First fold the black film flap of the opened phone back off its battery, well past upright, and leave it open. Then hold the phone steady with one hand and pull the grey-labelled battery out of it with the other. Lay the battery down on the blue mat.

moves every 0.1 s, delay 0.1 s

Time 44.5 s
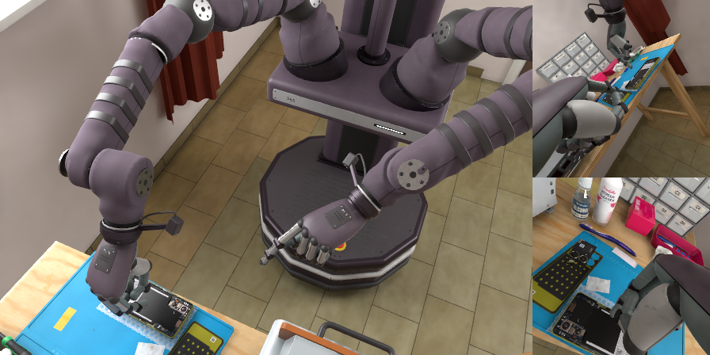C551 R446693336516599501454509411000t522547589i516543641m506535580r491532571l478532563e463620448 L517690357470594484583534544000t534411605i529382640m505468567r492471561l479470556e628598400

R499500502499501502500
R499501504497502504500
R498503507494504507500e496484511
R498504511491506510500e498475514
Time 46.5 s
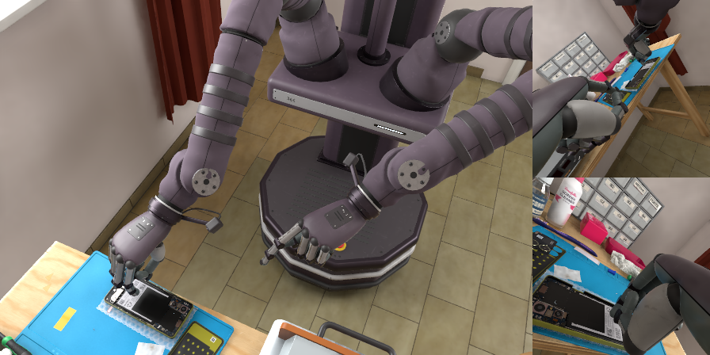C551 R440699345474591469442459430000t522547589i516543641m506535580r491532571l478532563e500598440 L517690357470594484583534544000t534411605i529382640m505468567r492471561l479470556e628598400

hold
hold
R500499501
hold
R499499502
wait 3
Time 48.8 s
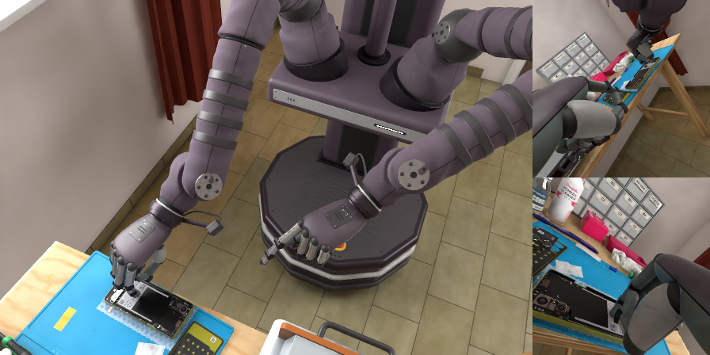C551 R439702346474591469442459430000t522547589i516543641m506535580r491532571l478532563e499599440 L517691357470594484583534544000t534411605i529382640m505468567r492471561l479470556e628598399

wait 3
Ri499500500
R501500500
R502500500
R503500499
R504499499
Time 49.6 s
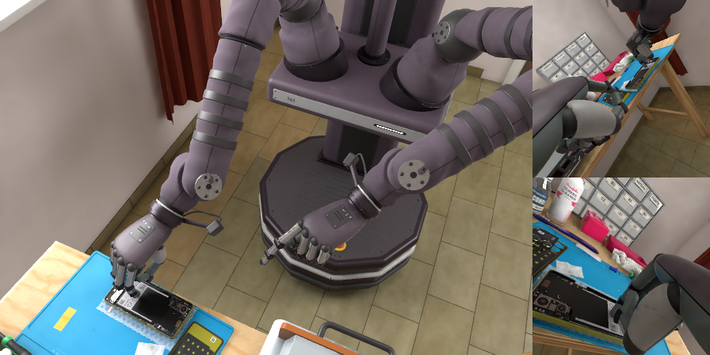C551 R440702345474591469442459430000t522547589i515543641m506535580r491532571l478532563e500599439 L517690357470594484583534544000t534411605i529382640m505468567r492471561l479470556e628598400

R504499499
R504499499i500499499
R504498499
R504497499
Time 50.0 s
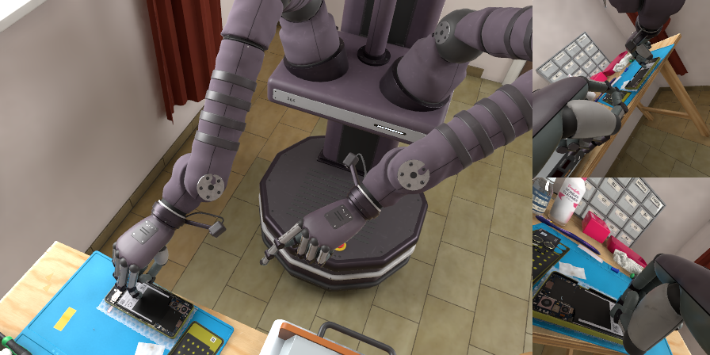C551 R441702345474591469442459430000t522547589i516542640m506535580r491532571l478532563e501599439 L517690357470594484583534544000t534411605i529382640m505468567r492471561l479470556e628598400

R504495499
R504494499
R504493499
R504493499
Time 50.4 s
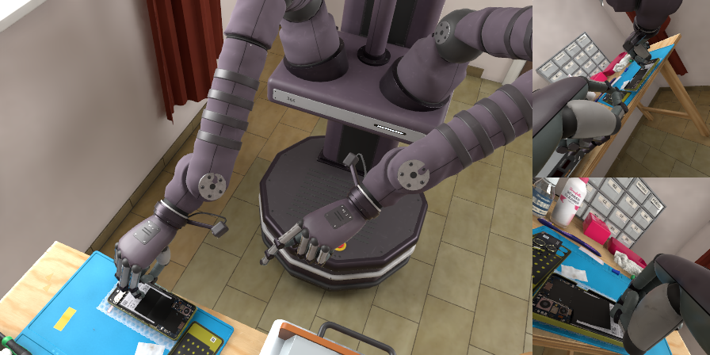C551 R442700344474591469442459430000t522547589i516542640m506535580r491532571l478532563e502599439 L517690357470594484583534544000t534411605i529382640m505468567r492471561l479470556e628598400

R504493499i500500501
R505493498
R506493498
R506493498
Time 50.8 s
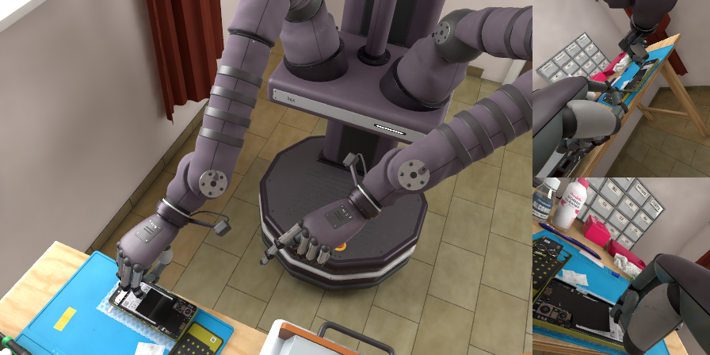C551 R444698343474591469442459430000t522547589i516542641m506535580r491532571l478532563e504598439 L517690357470594484583534544000t534411605i529382640m505468567r492471561l479470556e628598400

R506494498
R505494498
R506494498
R506494498
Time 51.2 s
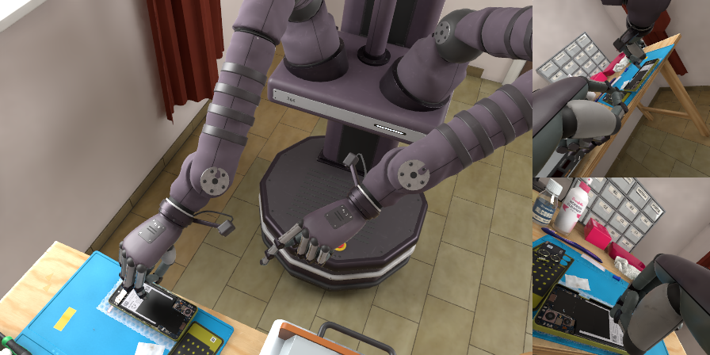C551 R446697342474591469442459430000t522547589i516542641m506535580r491532571l478532563e506597439 L517690357470594484583534544000t534411605i529382640m505468567r492471561l479470556e628598400

R506493498
R505493498
R505493498
R506492498
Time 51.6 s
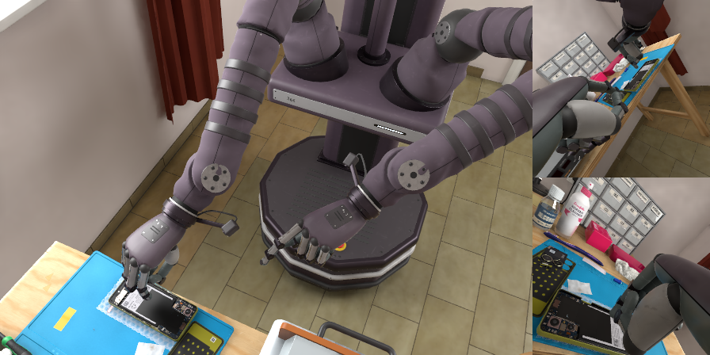C551 R447695341474591469442459430000t522547589i516542641m506535580r491532571l478532563e507597439 L517690357470594484583534544000t534411605i529382640m505468567r492471561l479470556e628598400

R507492498
R507491498
R508492498
R508491497
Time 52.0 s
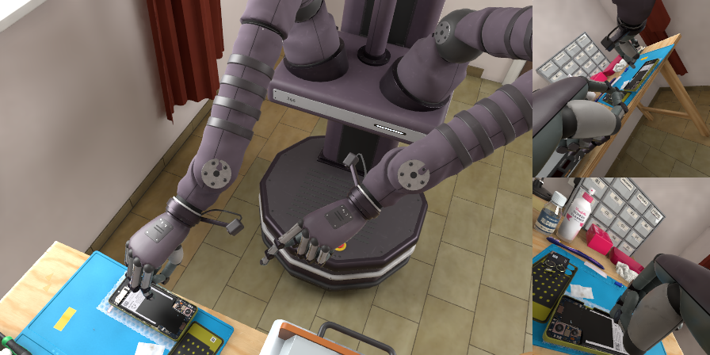C551 R450692340474591469442459430000t522547589i516542641m506535580r491532571l478532563e509595440 L517690357470594484583534544000t534411605i529382640m505468567r492471561l479470556e628598400

R510492496
R512492495
R514493494
R515495493
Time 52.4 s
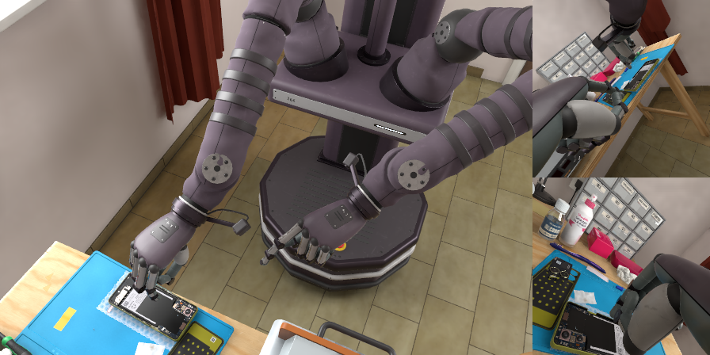C551 R453690338474591469442459430000t522547589i516542641m506535580r491532571l478532563e509594441 L517690357470594484583534544000t534411605i529382640m505468567r492471561l479470556e628598400

R515496493
R516498493
R516500493
R516501493
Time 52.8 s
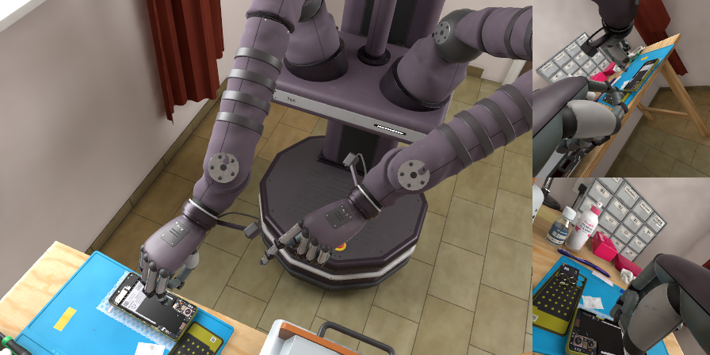C551 R458689336474591469442459430000t522547589i516542641m506535580r491532571l478532563e510594441 L517690357470594484583534544000t534411605i529382640m505468567r492471561l479470556e628598400

R516504493
R515505494e508507494
R514507494
R512508495
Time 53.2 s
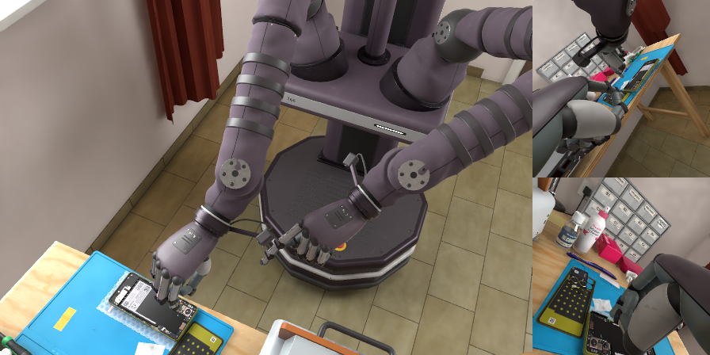C551 R463691333474591469442459430000t522547589i516542641m506535580r491532571l478532563e512596439 L517690357470594484583534544000t534411605i529382640m505468567r492471561l479470556e628598400

R510507496
R508505497
R505503499
hold
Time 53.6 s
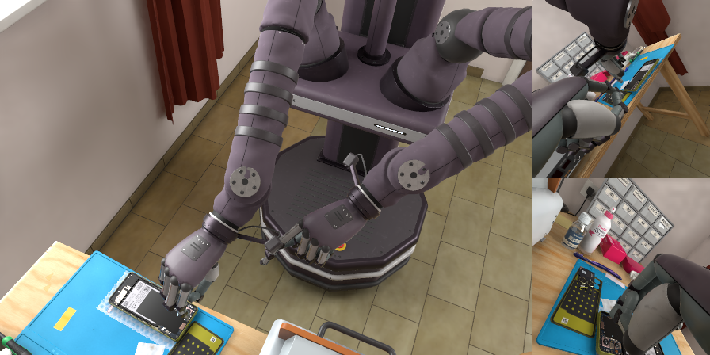C551 R466693332474591469442459430000t522547589i516542641m506535580r491532571l478532563e514598438 L517690357470594484583534544000t534411605i529382640m505468567r492471561l479470556e628598399

hold
hold
R496499503
R491500506
R481501511
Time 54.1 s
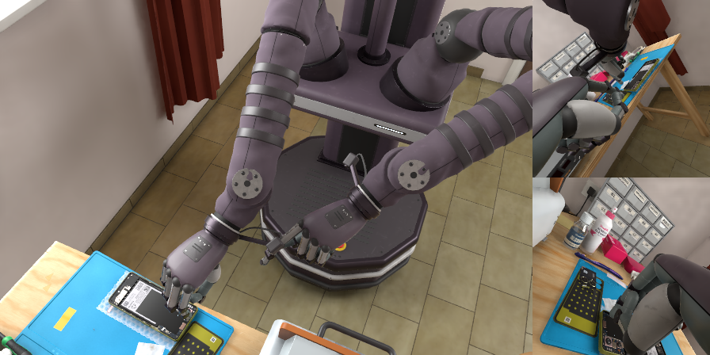C551 R465693332474591469442459430000t522547589i516542641m506535580r491532571l478532563e514598438 L517690357470594484583534544000t534411605i529382640m505468567r492471561l479470556e628598399

R472502516
R463503520
R458504523
R458507523
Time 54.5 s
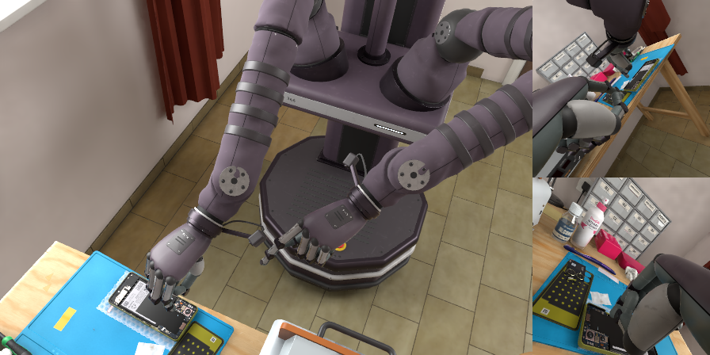C551 R455695337474591469442459429000t522547589i516542641m506535580r491532571l478532563e512597438 L517690357470594484583534544000t534411605i529382640m505468567r492471561l479470556e628598399

R460509522
R468511518
R476511514
R484509510
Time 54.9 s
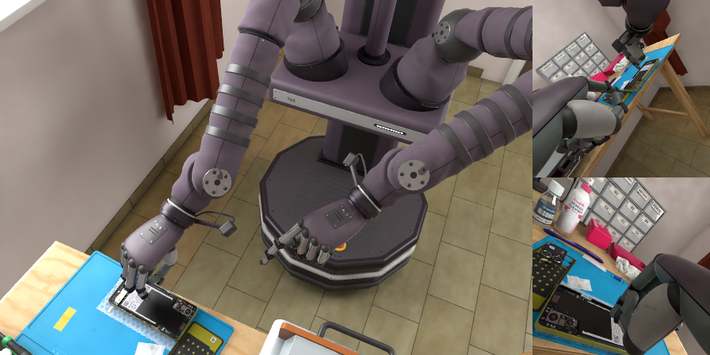C551 R444698343474591469442459429000t522547589i516542641m506535580r491532571l478532563e506598439 L517690357470594484583534544000t534411605i529382640m505468567r492471561l479470556e628598399

R490506507
R494503504
hold
hold
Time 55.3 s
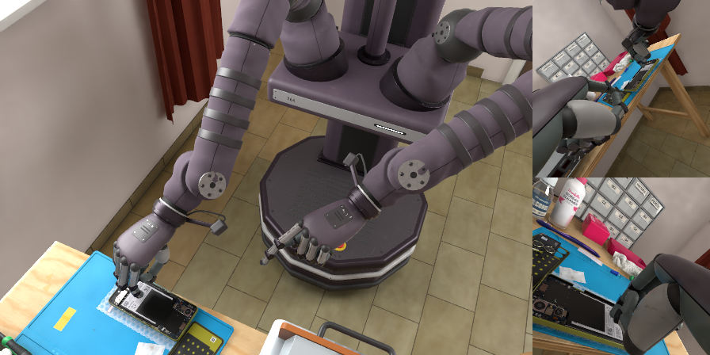C551 R441700345474591469442459430000t522547589i516542641m506535580r491532571l478532563e503599439 L517690357470594484583534544000t534411605i529382640m505468567r492471561l479470556e628598399

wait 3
R501500501
R501501501
R501502501
R500503501
R500503501
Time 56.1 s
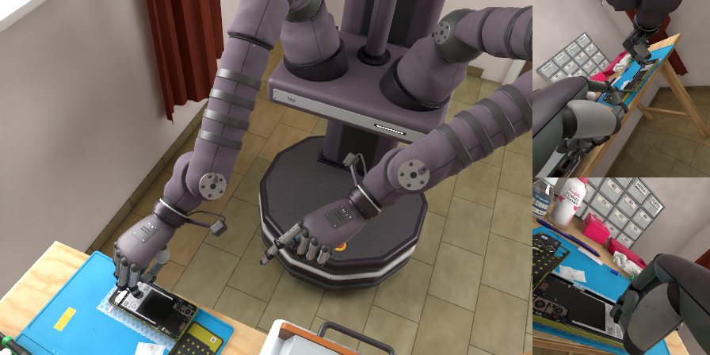C551 R441700345474591469442459430000t522547589i516542641m506535580r491532571l478532563e503599439 L517690357470594484583534544000t534411605i529382640m505468567r492471561l479470556e628598399

R500503501
R500503501
R500503502
R500503502
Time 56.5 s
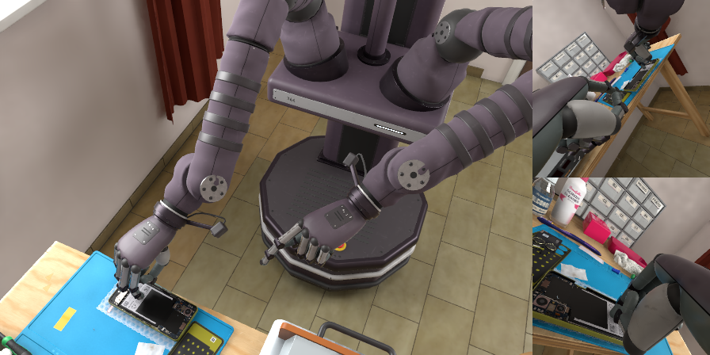C551 R441702344474591469442459430000t522547589i516542641m506535580r491532571l478532563e503600438 L517690357470594484583534544000t534411605i529382640m505468567r492471561l479470556e628598399

R500499501
Ri500500499
hold
hold
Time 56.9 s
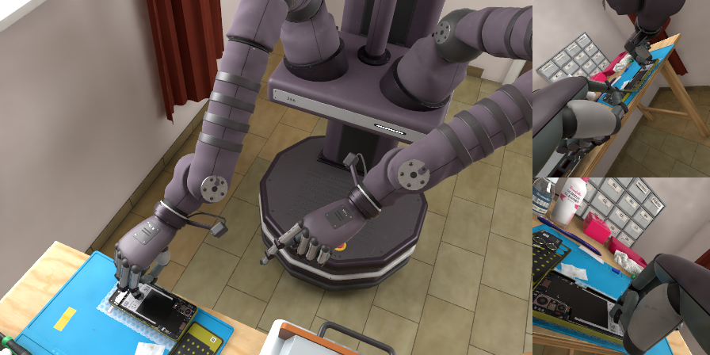C551 R441702344474591469442459430000t522547589i516543641m506535580r491532571l478532563e503600438 L517691357470594484583534544000t534411605i529382640m505468567r492471561l479470556e628598399

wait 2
R500499502
hold
R501499501
hold
R502500500
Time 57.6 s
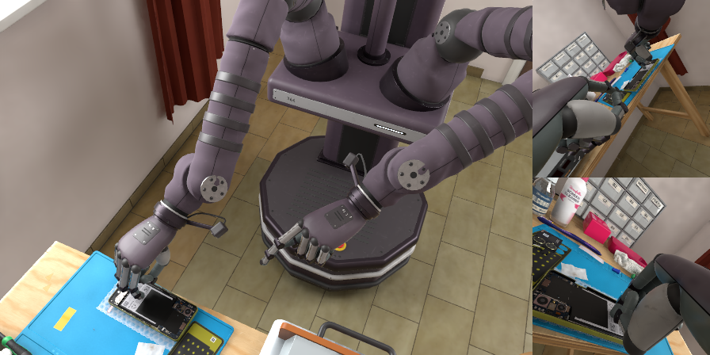C551 R442702345474591469442459430000t522547589i516542640m506535580r491532571l478532563e503600438 L517690357470594484583534544000t534411605i529382640m505468567r492471561l479470556e628598399

R503500500
R503499499
R504499499
Ri500500501
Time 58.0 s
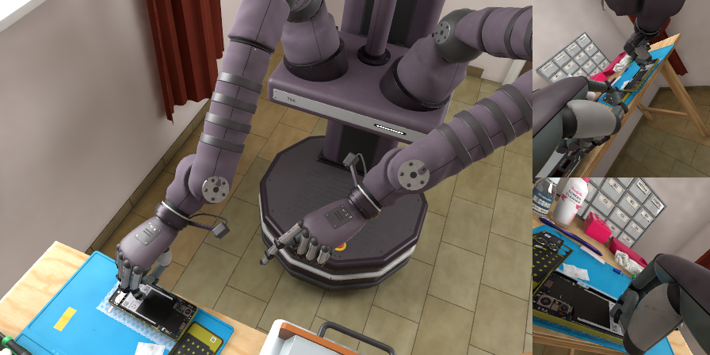C551 R442702344474591469442459430000t522547589i516542640m506535580r491532571l478532563e503600438 L517690357470594484583534544000t534411605i529382640m505468567r492471561l479470556e628598399

hold
R502499500
hold
hold
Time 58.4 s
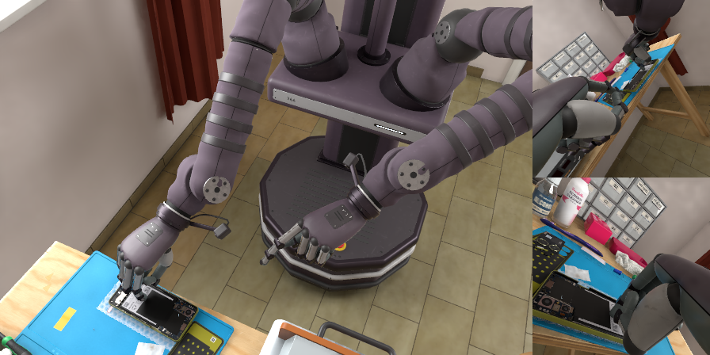C551 R443702344474591469442459430000t522547589i516543641m506535580r491532571l478532563e504600438 L517690357470594484583534544000t534411605i529382640m505468567r492471561l479470556e628598399

R500500501
Ri500500499
hold
R500499501
R501498501i500499500
R502497500
R502496500
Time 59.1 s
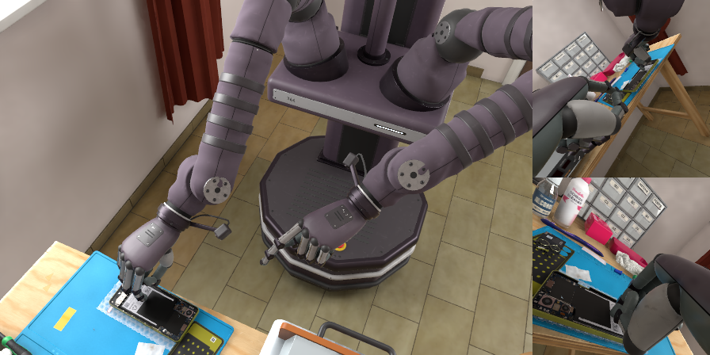C551 R443702344474591469442459430000t522547589i515543641m506535580r491532571l478532563e504600438 L517690357470594484583534544000t534411605i529382640m505468567r492471561l479470556e628598399

R503495499i500499499
R503494499
R503494499
hold
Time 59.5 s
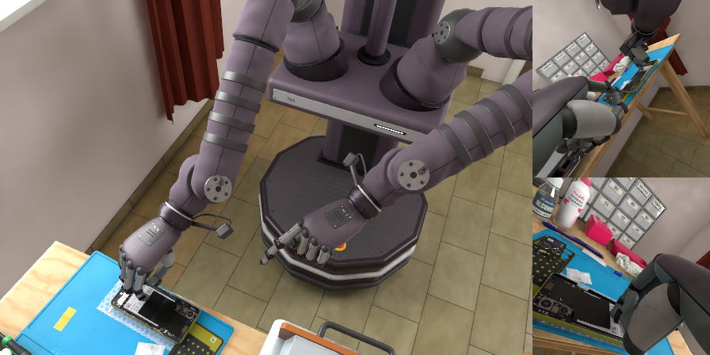C551 R444700343474591469442459430000t522547589i516542640m506535580r491532571l478532563e505599438 L517690357470594484583534544000t534411605i529382640m505468567r492471561l479470556e628598399

R501497501
R501498501i500501501
hold
hold
hold
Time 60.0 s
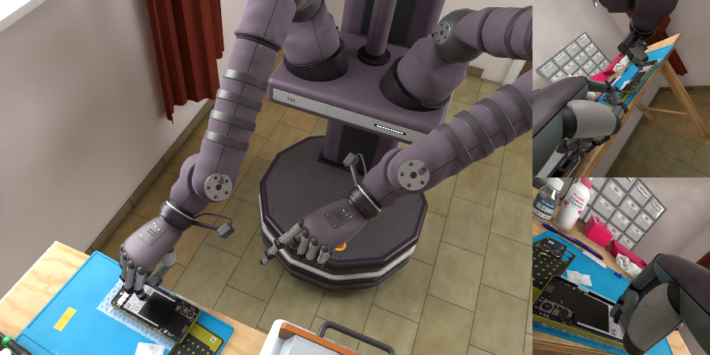C551 R445699343474591469442459430000t522547589i516543641m506535580r491532571l478532563e506599438 L517690357470594484583534544000t534411605i529382640m505468567r492471561l479470556e628598399

R499500502500502499500
R499499501501505498500
R498499501501508496500
R499499499502511495500
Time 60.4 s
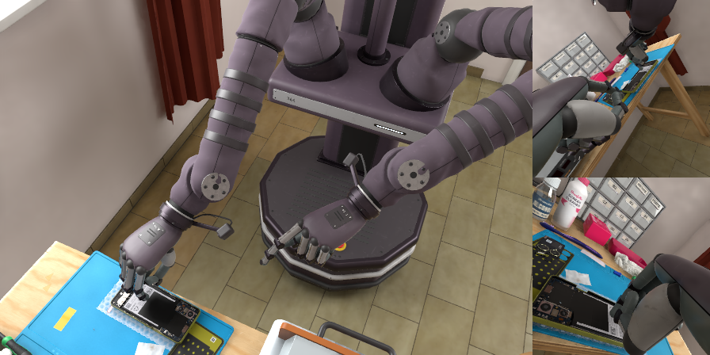C551 R444700343474592471438461432000t522547589i516543641m506535580r491532571l478532563e508600437 L517690357470594484583534544000t534411605i529382640m505468567r492471561l479470556e628598399

R499498498502513494500
R499498498504516493500
R498498499504519491500
R497499500505521491500
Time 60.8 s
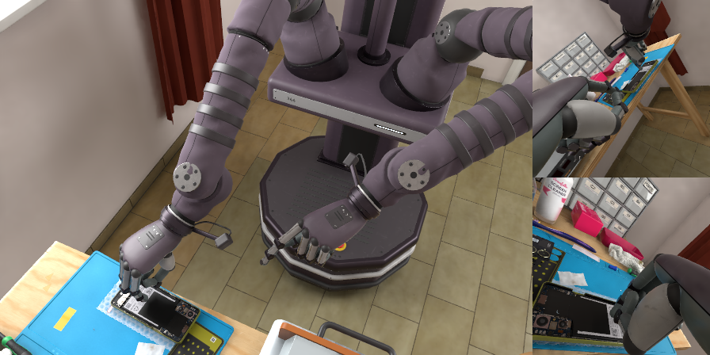C551 R444700342476594478425467442000t522547589i516543641m506535580r491532571l478532563e501600438 L517690357470594484583534544000t534411605i529382640m505468567r492471561l479470556e628598400

R497499500505521490500
R498499500505521490500
R498499500505521490500
R497499500505522491500
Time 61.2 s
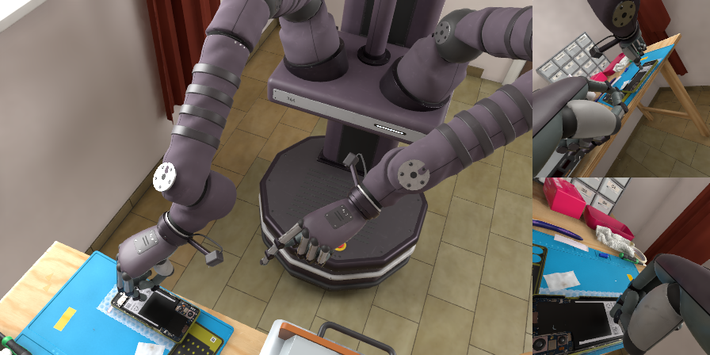C551 R443700342482598488411479461000t522547589i516543641m506535580r491532571l478532563e494605438 L517690357470594484583534544000t534411605i529382640m505468567r492471561l479470556e628598399

R497499500505521491500
R497500499505520491500
R498499500504517492500
R499500500503513494500
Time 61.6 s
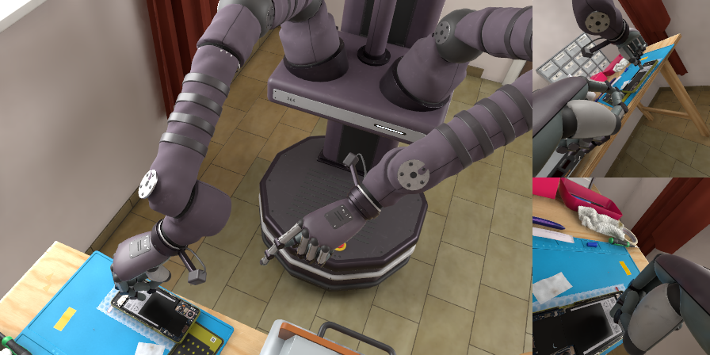C551 R443700342490599496402489481000t522547589i516543641m506535580r491532571l478532563e491613435 L517690357470594484583534544000t534411605i529382640m505468567r492471561l479470556e628598399

R500499501502509496500
hold
R500499501
hold
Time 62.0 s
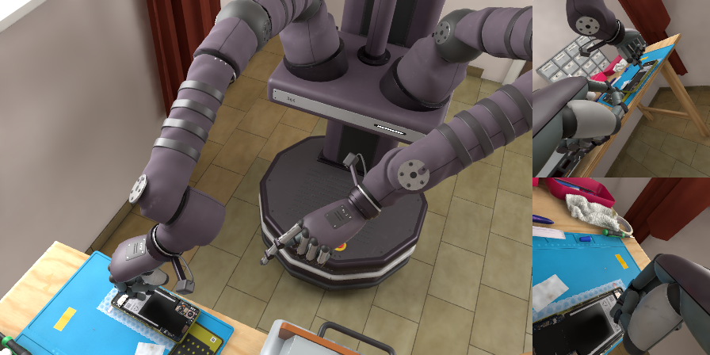C551 R443700343493600499401493489000t522547589i516543641m506535580r491532571l478532563e490617434 L517690357470594484583534544000t534411605i529382640m505468567r492471561l479470556e629598400

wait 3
R500500501
hold
R500502501
R500502501
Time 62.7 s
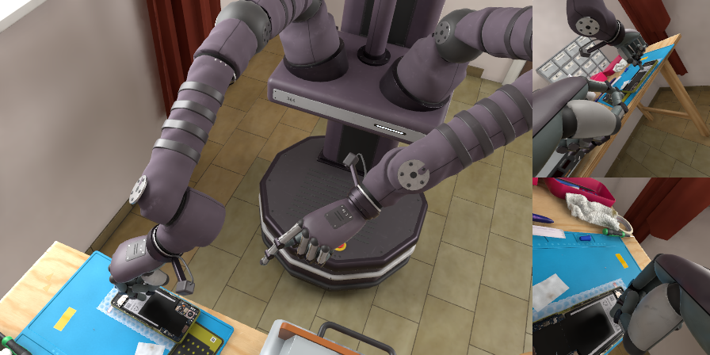C551 R443700343493600499401493489000t522547589i516543641m506535580r491532571l478532563e490617433 L517690357470594484583534544000t534411605i529382640m505468567r492471561l479470556e628598400

R500503501
R500503501
R500503501
R500503501
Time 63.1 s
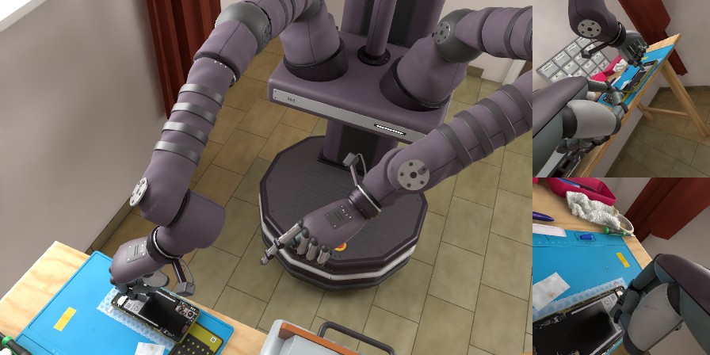C551 R443701342493600499401493489000t522547589i516542641m506535580r491532571l478532563e490618433 L517690357470594484583534544000t534411605i529382640m505468567r492471561l479470556e628598400

R500499501
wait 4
Ri499500500
hold
hold
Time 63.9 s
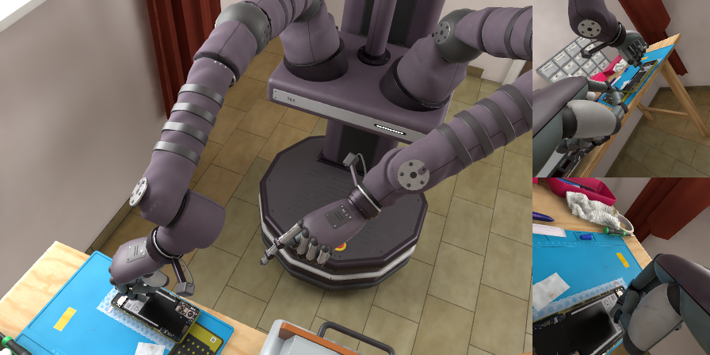C551 R443701342493600499401493489000t522547589i516542641m506535580r491532571l478532563e490618433 L517690357470594484583534544000t534411605i529382640m505468567r492471561l479470556e628598400

hold
R501500501
R502500500
R503500500
R504500499
R504500499
R504500499
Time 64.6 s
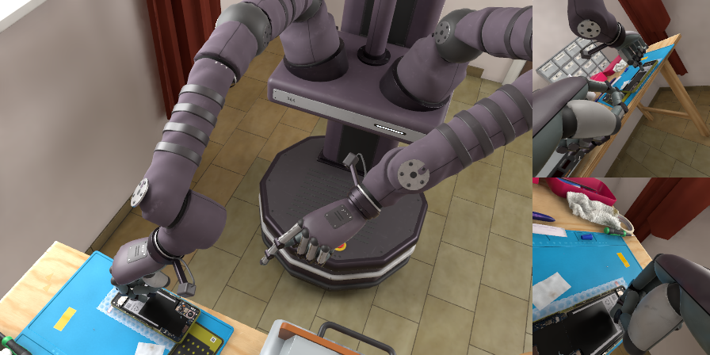C551 R443701342493600499401493489000t522547589i515543641m506535580r491532571l478532563e490619433 L517690357470594484583534544000t534411605i529382640m505468567r492471561l479470556e628598399

R503500500
hold
R502500501
R501500501
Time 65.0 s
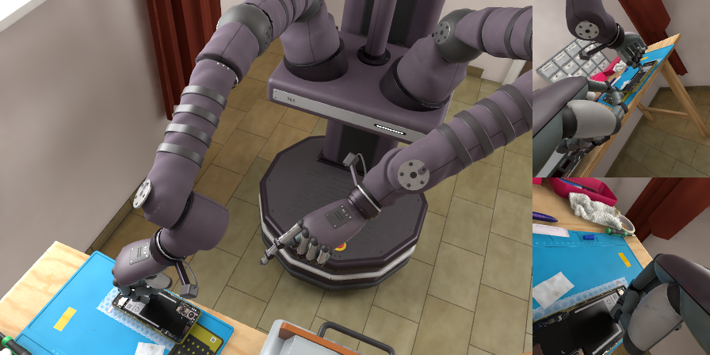C551 R444701342493600499401493489000t522547589i515543641m506535580r491532571l478532563e490619433 L517690357470594484583534544000t534411605i529382640m505468567r492471561l479470556e628598399

Ri500499499
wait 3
R501498501
hold
R503496500
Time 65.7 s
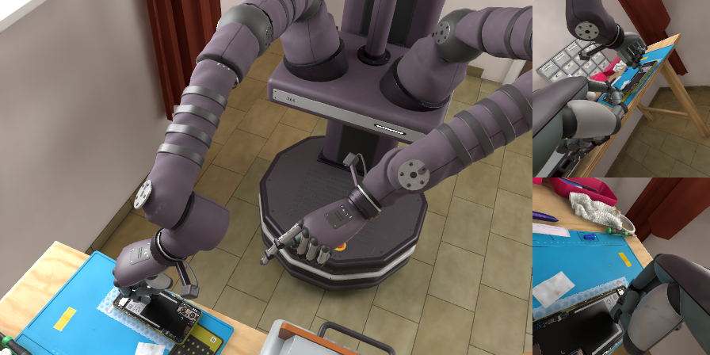C551 R445701342493600499401493489000t522547589i516542640m506535580r491532571l478532563e491619433 L517690357470594484583534544000t534411605i529382640m505468567r492471561l479470556e628598400

R503494499
R504493499
R503493499i500500501
R504493499
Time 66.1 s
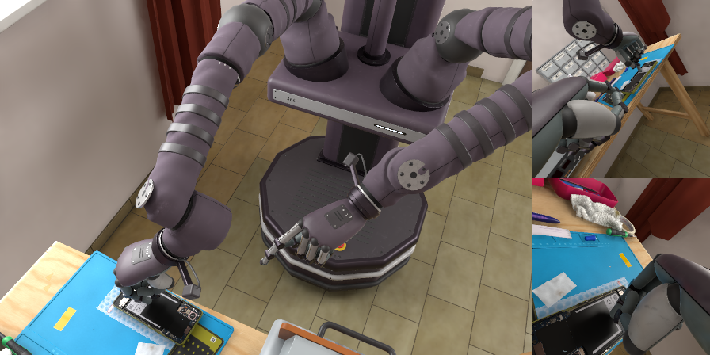C551 R446700341493600499401493489000t522547589i516542640m506535580r491532571l478532563e491618433 L517690357470594484583534544000t534411605i529382640m505468567r492471561l479470556e628598400

R504493499
R504494499
R503495499
hold
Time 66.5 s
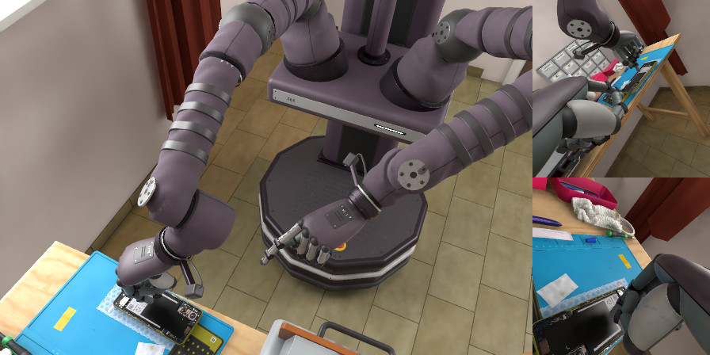C551 R447698340493600499401493489000t522547589i516542641m506535580r491532571l478532563e492618432 L517690357470594484583534544000t534411605i529382640m505468567r492471561l479470556e628598400

hold
hold
hold
R499499502499497501500
R498500504499493502500
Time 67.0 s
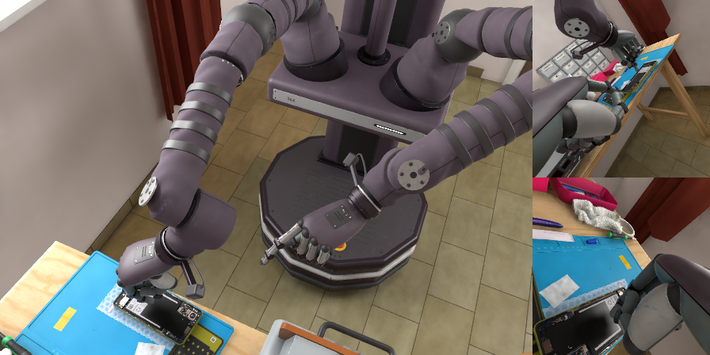C551 R447698340493600499401493489000t522547589i516542641m506535580r491532571l478532563e492618432 L517690357470594484583534544000t534411605i529382640m505468567r492471561l479470556e628598400

R496500505497486504500
R496500506497481505500
R495500507496478506500
R496500507495477506500
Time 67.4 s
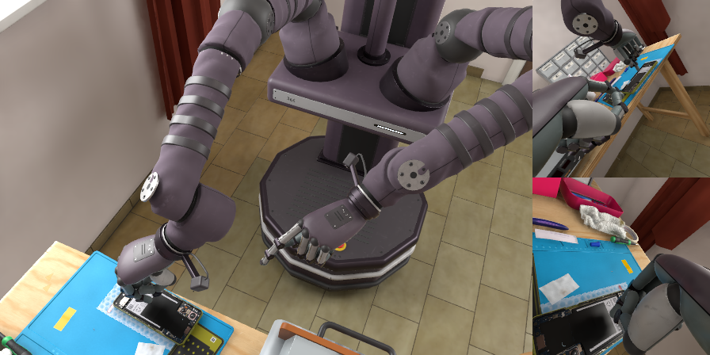C551 R446698341489599495404488474000t522547589i516542641m506535580r491532571l478532563e491610436 L517690357470594484583534544000t534411605i529382640m505468567r492471561l479470556e628598400

R495501507495477506500
R495501508495476506500
R495501508495476506500e499481512
R495501508495476506500e501484510
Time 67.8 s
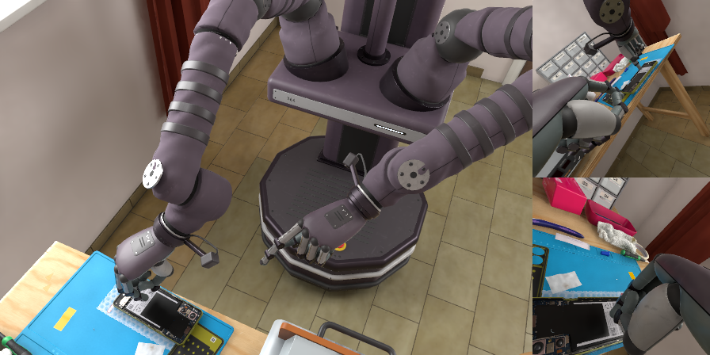C551 R444699342485598487415480451000t522547589i516542641m506535580r491532571l478532563e490602441 L517690357470594484583534544000t534411605i529382640m505468567r492471561l479470556e628598400

R495501507496476506500e504487507
R495501507496477505500
R495501506496480505500
R497505508498483503500e523499492
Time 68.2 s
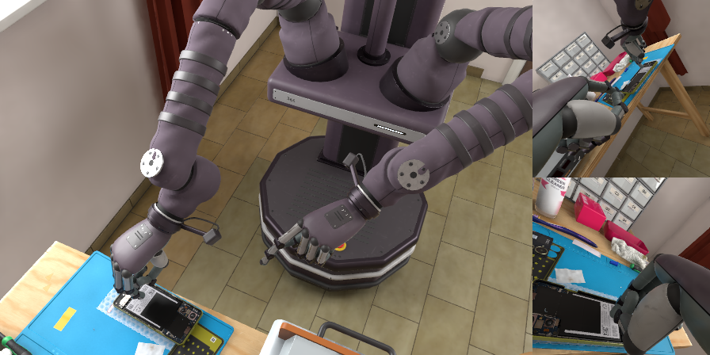C551 R442699344483596478432472432000t522547589i516542641m506535580r491532571l478532563e492598443 L517690357470594484583534544000t534411605i529382640m505468567r492471561l479470556e628598400

R500507509499485502500e534504486
R497502507498485503500e537509483
R494497505495483505500e532512484
R492495503494482506500e521513487
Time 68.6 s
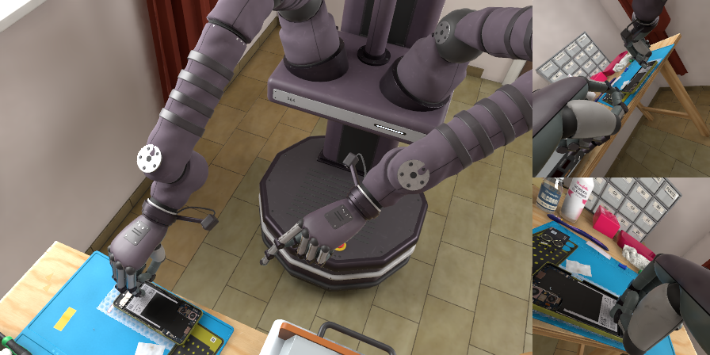C551 R441701346485595473446469422000t522547589i516542641m506535580r491532571l478532563e503599438 L517691357470594484583534544000t534411605i529382640m505468567r492471561l479470556e628598399

R493498504495483505500e509512491
R495501504496487503500
R496503503
R495504504499497501500
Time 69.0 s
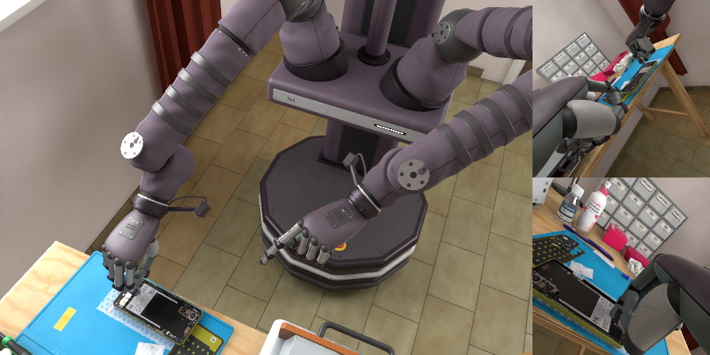C551 R439700346485593466462463415000t522547589i516542641m506535580r491532571l478532563e505602436 L517690357470594484583534544000t534411605i529382640m505468567r492471561l479470556e628598400

R493503505
R491502506
R489500507
R490499507
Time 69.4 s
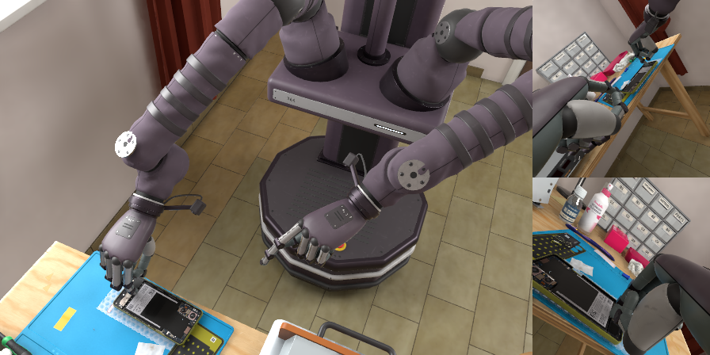C551 R437701347485593465464462415000t522547589i516542641m506535580r491532571l478532563e504603436 L517690357470594484583534544000t534411605i529382640m505468567r492471561l479470556e628598400

R493497506
R498495502i500500499
R506495498
R512495494
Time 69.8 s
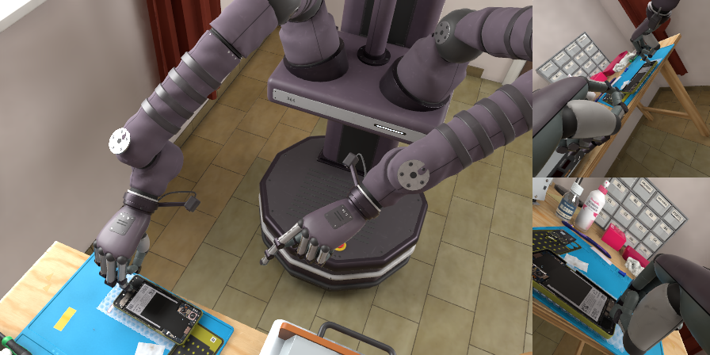C551 R435701349485593465464462415000t522547589i516542640m506535580r491532571l478532563e503603436 L517691357470594484583534544000t534411605i529382640m505468567r492471561l479470556e628598400

R514497493
R511498495i500501501
R507499497
hold
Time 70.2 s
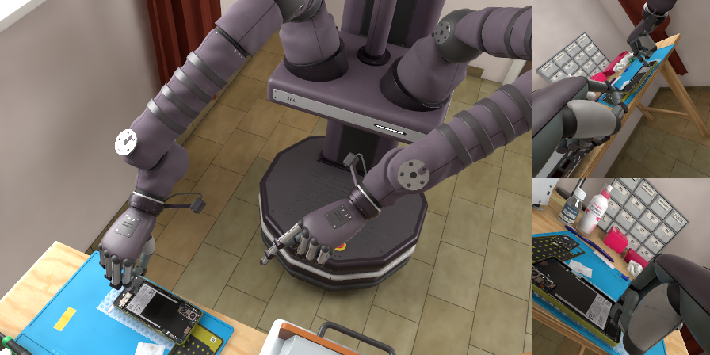C551 R439700346485593465464462415000t522547589i516542641m506535580r491532571l478532563e505602436 L517690357470594484583534544000t534411605i529382640m505468567r492471561l479470556e628598400

hold
R500499501
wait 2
R501499501
R502499500
R504500499
